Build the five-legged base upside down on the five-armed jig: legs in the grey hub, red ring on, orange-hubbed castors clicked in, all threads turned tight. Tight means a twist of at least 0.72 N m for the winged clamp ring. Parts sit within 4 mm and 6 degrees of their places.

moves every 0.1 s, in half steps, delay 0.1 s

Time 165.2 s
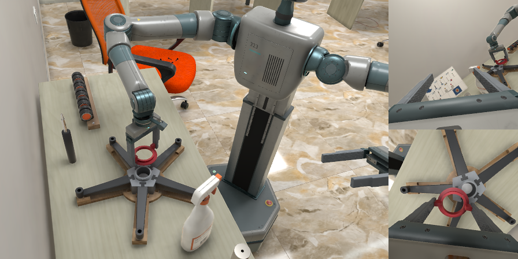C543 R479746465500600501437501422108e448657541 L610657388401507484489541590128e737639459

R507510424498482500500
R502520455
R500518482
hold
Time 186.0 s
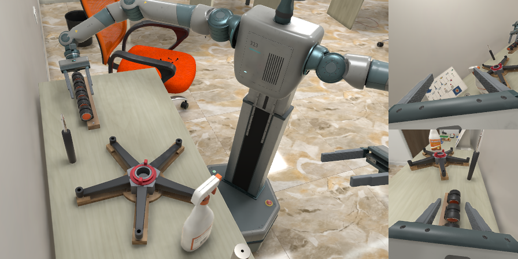C543 R400746552533561428407507463076e450668625 L610657389401507484489541590128e736639458

R504496499
R505496497
hold
hold
hold
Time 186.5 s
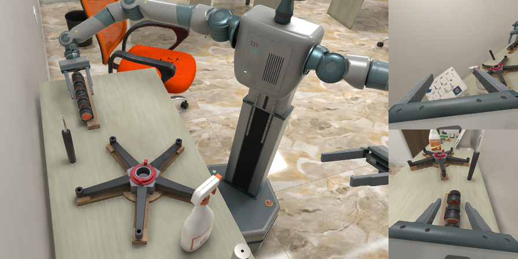C543 R400746551533561428407507463076e450668626 L610657389401507484489541590128e736639458

hold
R504512501500498500500
R504526501e490510479
R504544501500496500500e491516469
R502554500e490522465
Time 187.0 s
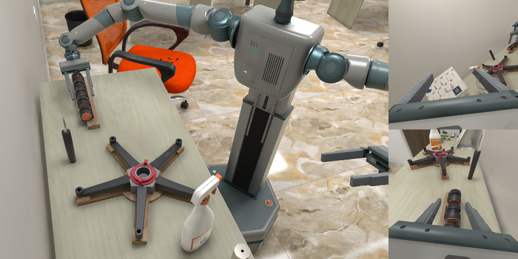C543 R401749551534561429408507463076e450669623 L610657389401507484489541590128e736639458

R502558500e492526465
R501558502
R501546502
R501534502
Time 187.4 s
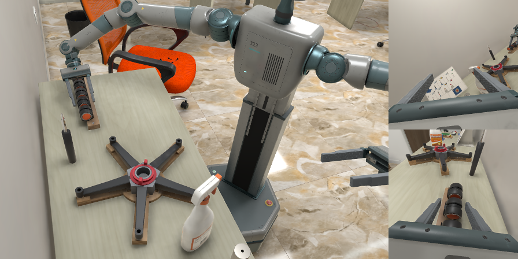C543 R400757551535561429408507462076e448673619 L610657389401507484489541590128e736639458

hold
R502508500
hold
R502500500500500502460
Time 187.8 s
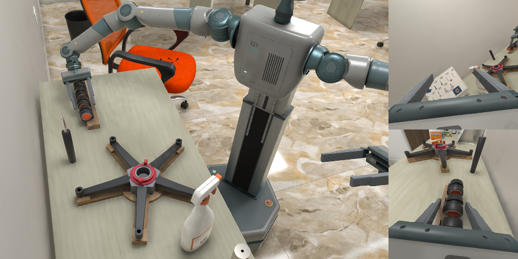C543 R400761551535561429408507462076e448675617 L610657389401507484489541590128e737639458

R502498500500500502460
R501498502500500500460
R501498502500500500490
R501494502500500500490
R502476500500500500490
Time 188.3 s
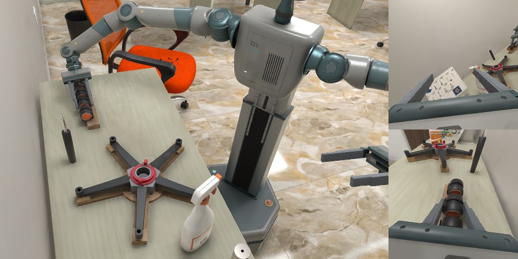C543 R400761551534561429408507462056e448675617 L610657389401507484489541590128e737639458

R504452499
R515416495500498500500
R534394487498496501500
R568396473498492501500
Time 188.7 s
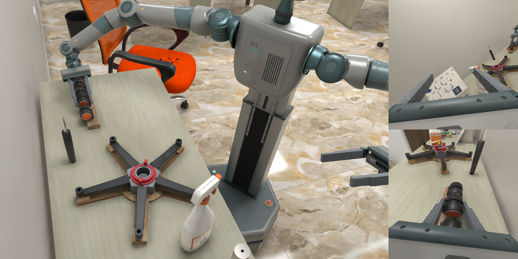C543 R401756551534562429408507462056e449672620 L610657389401507484489541590128e737639458

R598418457498490501500
R624444442498488501500
R636466437498488501500
R640476434498488501500
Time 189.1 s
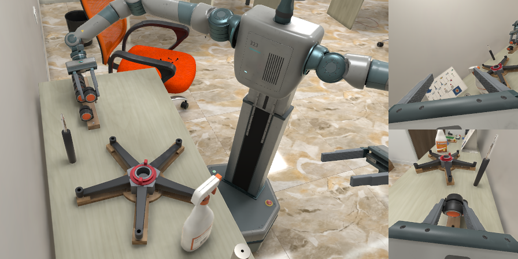C543 R416741544537562431410506457056e455663635 L610657389401507484489542590128e736639458

R642482436498488501500
R642484436498488501500
R642486436498488501500
R642486436498488501500
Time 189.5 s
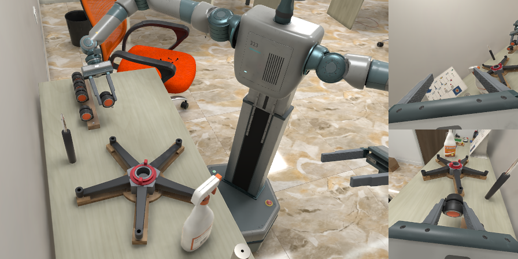C543 R435739535540562432412504452056e458661639 L610657389401507484489541590128e736639458

R642486434498490500500
R642486436498490500500
R642484436498488501500
R642484436498488501500
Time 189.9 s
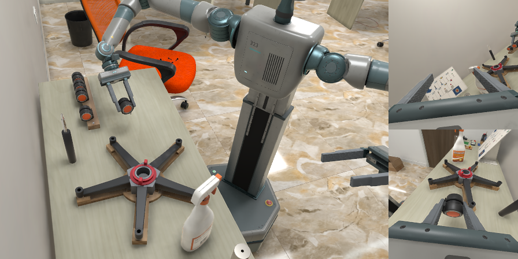C543 R457737524543562434415503447056e458660640 L610657389401507484489541590128e736639458

R642484436498488501500
R640484436498490501500
R640484436498488501500
R640484436498488501500e465524430 Le499504498
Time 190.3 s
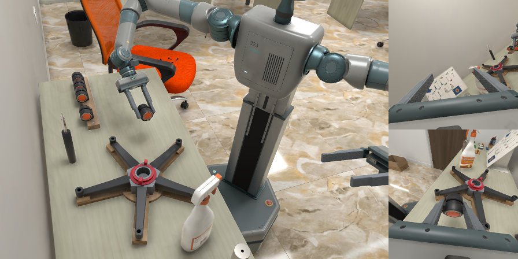C543 R482735512547562437419501441056e454663633 L610657389401507484489541590128e736639458

R638486437498488500500e460522417
R626490443498490500500
R612498452498492500500
R579510467498494500500
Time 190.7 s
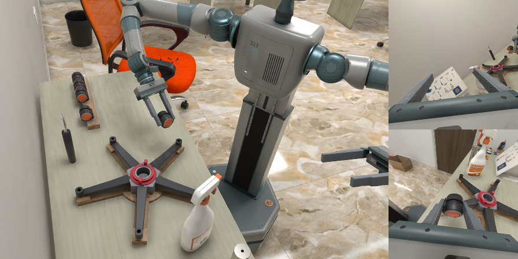C543 R502734502550562439423501437056e448667620 L610657389401507484489541590128e737639458

R549520483
R524518495
R508512500
hold
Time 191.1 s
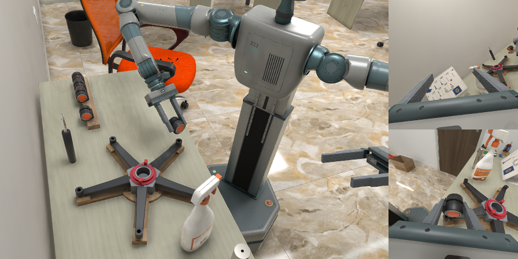C543 R510736499552561440424500435056e446669615 L610657388401507484489541590128e737639458

hold
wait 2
R501498502
R501500502
R500508502
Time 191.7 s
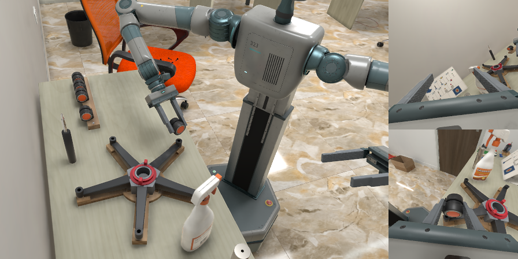C543 R511737498552561440424500435056e446669614 L610657389401507484489541590128e737639458

R500520502
R498532500500500502500
R498540500
R498546500
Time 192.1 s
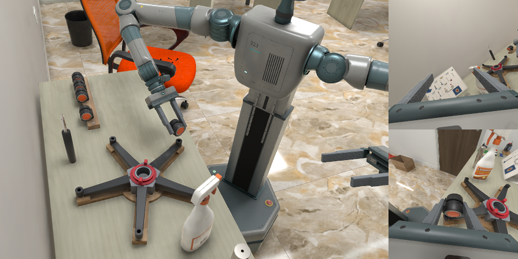C543 R510740498551561440424500435056e446671613 L610657389401507484489541590128e737639458

R500548502
R500548502
R501548504
R500546502
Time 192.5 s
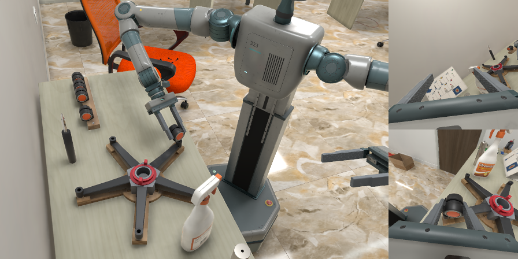C543 R510747498551561440424500435056e446673612 L610657389401507484489541590128e737639458

R501544502
R500534502
R499532504
hold
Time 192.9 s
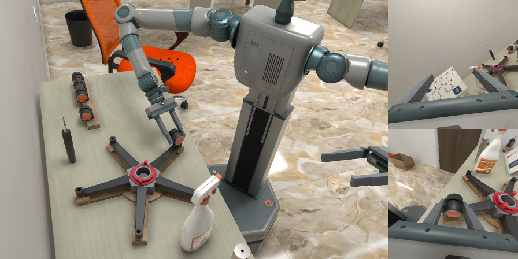C543 R510752498552561440424501435056e446675610 L610657389401507484489542590128e737639458

R499530504
R501516502
R506502499
R506498499
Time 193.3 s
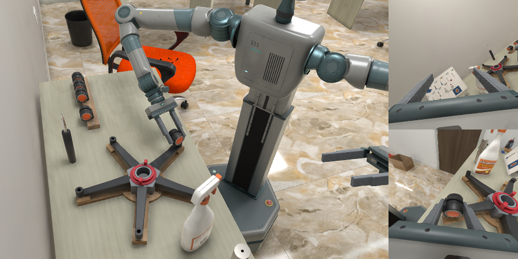C543 R511752498552560439424500435056e446676610 L610657389401507484489542590128e736639458

R506494499
hold
hold
hold
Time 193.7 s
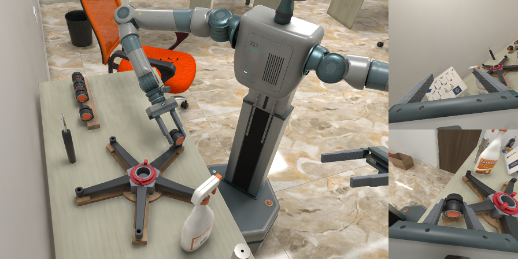C543 R511752497551561440424500435056e445676609 L610657388401507484489541590128e737639458

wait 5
R501500504
hold
R499500504
hold
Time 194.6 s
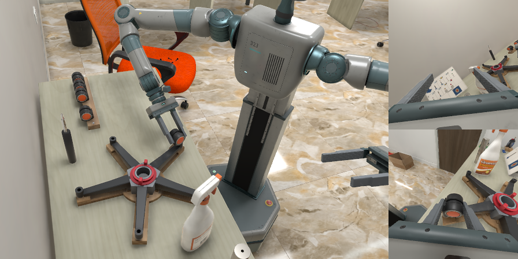C543 R511751497551561440424499435056e446676610 L610657389401507484489541590128e737639458

hold
hold
R499506504499500498500
R499512504497500495500
R499522504
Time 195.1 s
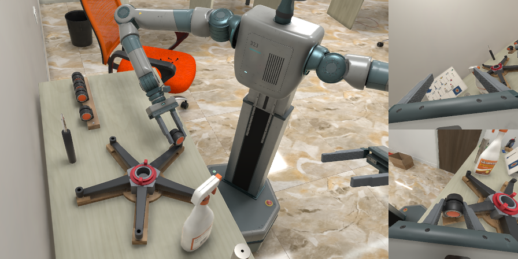C543 R511752498551561439424500435056e446676610 L610657389401507484489541590128e737639458

R499530504
R499534504e499512487
R499538504e497510485
hold
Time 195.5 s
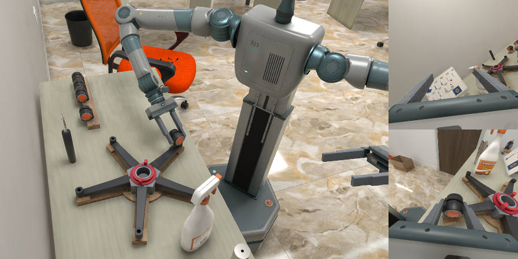C543 R511752498553559439424501435056e446676610 L611657389401507484489542590128e737639458

R499534504
R501518504
R503502503
R505496503
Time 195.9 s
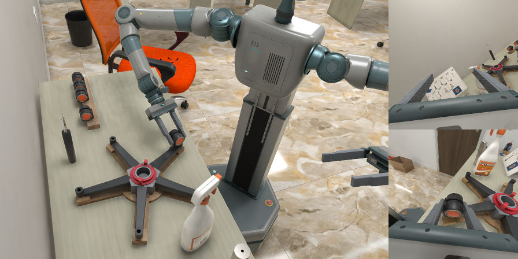C543 R511752497553558438424500435056e446676610 L610657389401507484489541590128e736639458

R505492503
hold
R503492503
hold
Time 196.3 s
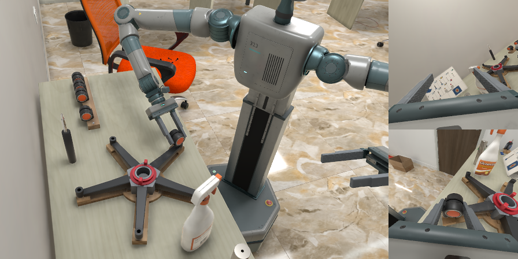C543 R511752497552559438423500436056e445676610 L610657388401507484489541590128e737639458

hold
hold
R503494505500498502516
hold
R501494504
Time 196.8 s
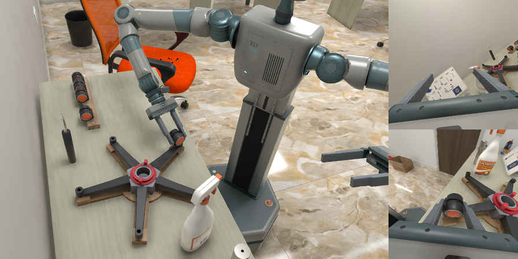C543 R512751497552559438424501436068e445676609 L610657388401507484489541590128e737639458

R500492502
R500476500
R496456501
R477432511500502500500
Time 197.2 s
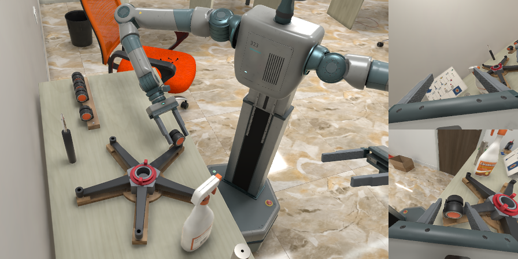C543 R512749497552559439424500435072e446674611 L610657389401507484489541590128e737639458

R453422524500504500500
R421438539500508498500
R392462551499512496500
R372486557499514496500
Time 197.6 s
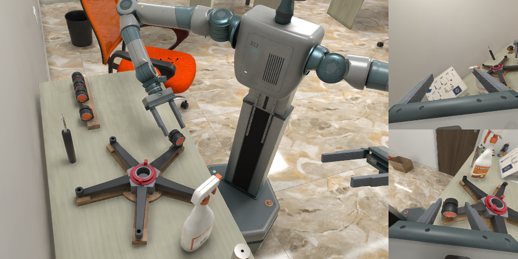C543 R504739501551559438422500437072e449668622 L610657389401507485489541590128e737639458

R364498557499514496500
R360504556499514496500
R358506554499514496503
R357506551499514496500
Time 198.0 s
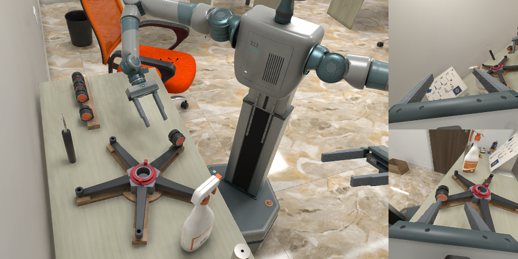C543 R482739510547558434418503443072e454664633 L610657389401507484489541590128e737639458

R357506551499514498504
R355508549499514498500
R355510549499514498500
R355510549499514498500
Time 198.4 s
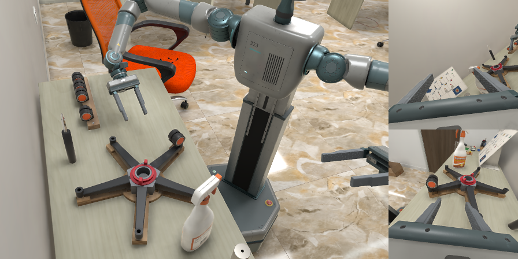C543 R459740518544557430414504450076e456662636 L610657389401507484489541590128e737639458

R355508549499514498500
R357508549499516498500
R357508549499516498500
R357508549499516498500
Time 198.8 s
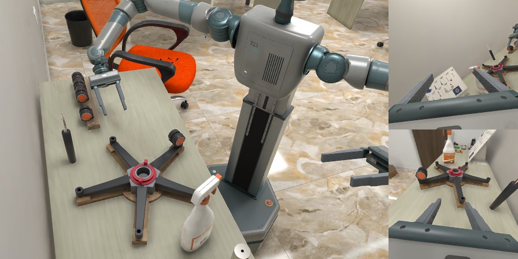C543 R436742525539555426410505456076e455664634 L610657389401507484489541590128e737639458

R360506548499514498500
R371504544500512498500e475518455
R391506538500510498500
R424512528
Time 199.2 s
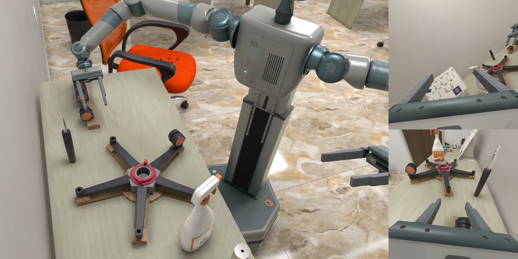C543 R415743533535554423407507463076e451667628 L610657389401507484489541590128e737639458

R455518518
R479518510
R493510504
hold
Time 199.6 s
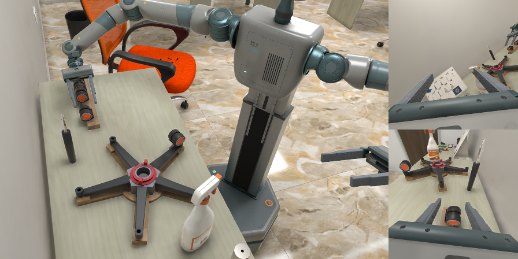C543 R407745535534554423407507465076e450669624 L610657389401507484489541590128e737639458

hold
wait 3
R504496499
hold
hold
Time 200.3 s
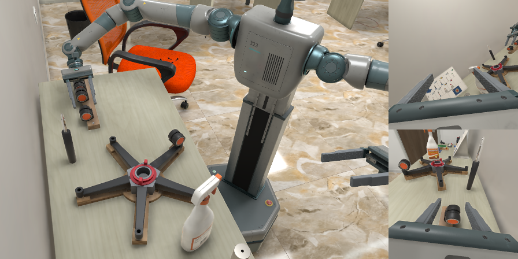C543 R407746535533554423407507465076e450669624 L610657389401507484489541590128e737639458

hold
hold
R500512500
R500526500500498500500
R500544500
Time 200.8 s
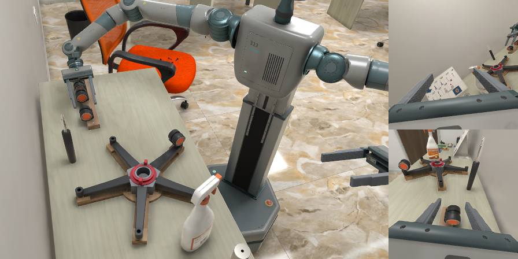C543 R407746535533554423407507465076e450669624 L610657389401507484489541590128e737639458

R500556500
R502560500
R502556500
R501546502
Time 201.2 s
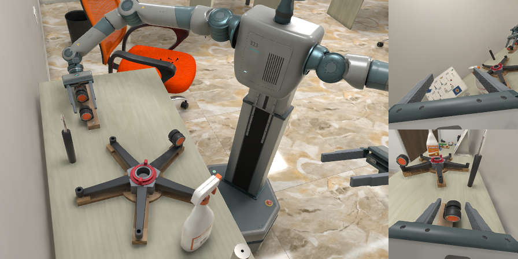C543 R407755535534554423407507464076e448674618 L610657389401507484489541590128e737639458

R502532500
R502518500
R502508500
hold
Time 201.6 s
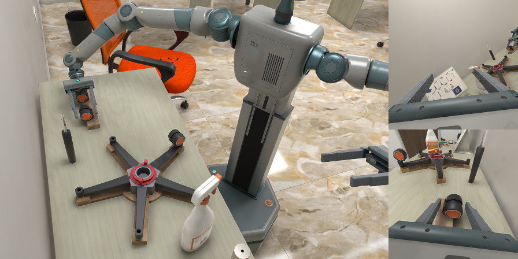C543 R407760535534554423407507464076e448676616 L610657389401507484489541590128e737639458

R501500502500498500460
R502500500500498500460
R502498500500500500460
R502498500500500500490
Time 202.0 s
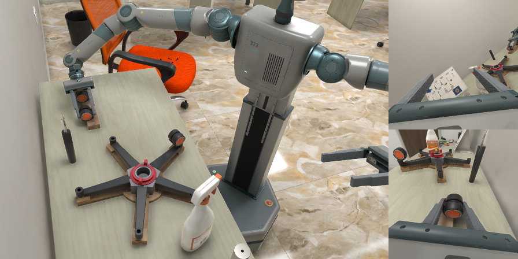C543 R407761535535555424407507463056e448677616 L610657389401507484489541590128e737639458

R502496500500500500490
R501478502498500500490
R502456499
R507422489500504502500
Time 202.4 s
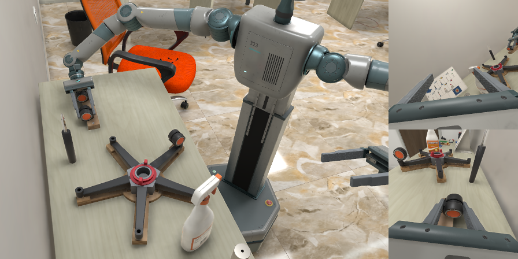C543 R407760535535554424407507463056e448675617 L610657389401507484489541590128e737639458

R516400473500506502500
R532400440498508501500
R547418412498510501500
R558444390498510501500
